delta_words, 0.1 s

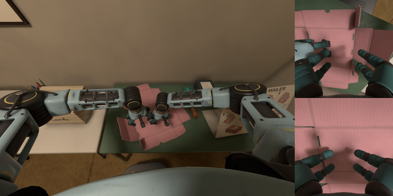R 75 667 290, 0 100 0, -93 0 -36, 41, tips 19 -28 114, 19 29 114, -19 29 114, -19 -29 114. L -38 567 250, 9 100 3, -93 9 -36, 64, tips 19 40 126, 19 -40 126, -19 -40 126, -19 41 126. Base. Head -8 55. Camera 702, 0 82 57, 100 0 0

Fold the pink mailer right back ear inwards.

R right 30 up 19 away 45 tipnear 1 tipleft 3 close 7t500502498i500496498m500495498r500505498 L right 27 down 35 away 3 tipnear 2 tipleft 5 open 4t500503503i500498503m500497503r500503503 B500500500 E500500
